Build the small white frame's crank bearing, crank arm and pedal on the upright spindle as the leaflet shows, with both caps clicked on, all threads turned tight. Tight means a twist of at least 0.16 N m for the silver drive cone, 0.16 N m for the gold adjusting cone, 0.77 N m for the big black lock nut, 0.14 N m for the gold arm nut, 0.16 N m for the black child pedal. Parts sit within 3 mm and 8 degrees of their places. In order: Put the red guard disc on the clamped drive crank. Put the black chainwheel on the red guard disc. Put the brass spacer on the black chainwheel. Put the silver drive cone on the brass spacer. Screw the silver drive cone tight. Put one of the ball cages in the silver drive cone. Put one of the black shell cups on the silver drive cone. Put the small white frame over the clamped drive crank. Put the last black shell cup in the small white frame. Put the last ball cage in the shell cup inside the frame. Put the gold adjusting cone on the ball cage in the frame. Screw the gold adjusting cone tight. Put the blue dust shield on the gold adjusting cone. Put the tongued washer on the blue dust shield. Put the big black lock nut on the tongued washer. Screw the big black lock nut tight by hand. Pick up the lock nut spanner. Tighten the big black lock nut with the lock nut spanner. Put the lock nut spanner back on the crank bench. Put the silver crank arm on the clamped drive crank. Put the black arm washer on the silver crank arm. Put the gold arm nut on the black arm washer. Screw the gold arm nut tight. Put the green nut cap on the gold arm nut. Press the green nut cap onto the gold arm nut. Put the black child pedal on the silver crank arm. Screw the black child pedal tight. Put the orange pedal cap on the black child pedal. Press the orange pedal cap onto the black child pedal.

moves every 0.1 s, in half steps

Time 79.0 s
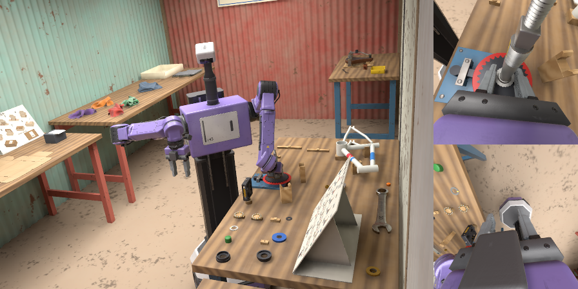C520 R436679646500600500407500537051e368640694 L544719707534565568589500455040e540616717

L508500496500610500500e453472519
L508500496501612498500e459468524
L506500495501612498500e468466529
L505500494501610498500e477466530
L505500494503608500500e484466531
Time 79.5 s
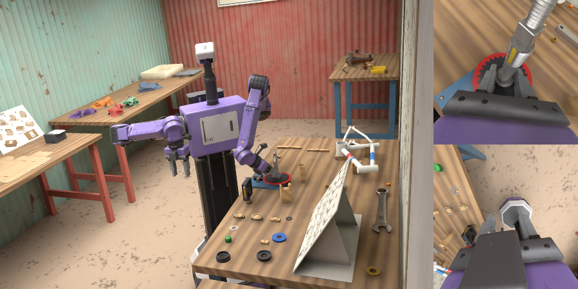C520 R436679646500600500407500537051e368640694 L545719706575565515520499402040e532609723

L502500494503604500500e494468528
L501500496503590500500
L500500497503566500500
L500500500503540500500
hold
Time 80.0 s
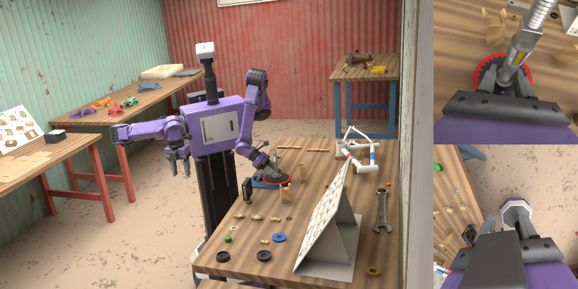C520 R436679647500600500407500537051e368640694 L545719704569564467457499410040e531604728

hold
hold
L500500503501500498513
hold
hold
hold
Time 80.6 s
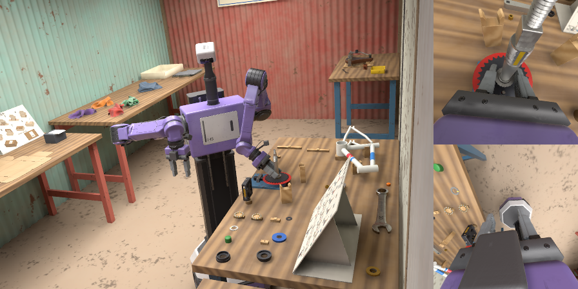C520 R436679646500600500407500537051e368640694 L545719704568564465455499411040e530604728

hold
hold
hold
hold
L502500501500496500500
L502498501500480500500
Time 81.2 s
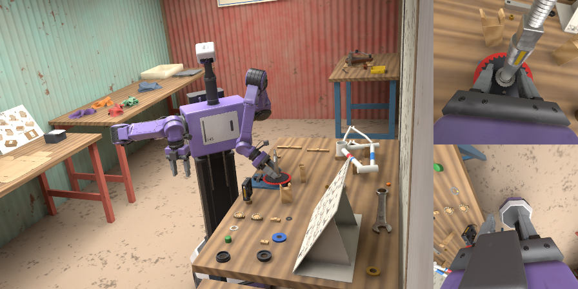C520 R436679646500600500407500537051e368640694 L545720704569564466455500411053e530604728

L503498502500458500500e503510490
L502498504500428500500
L502500507500402500500e505526474
L498500509500386500500
L497500510502378501500e518538466
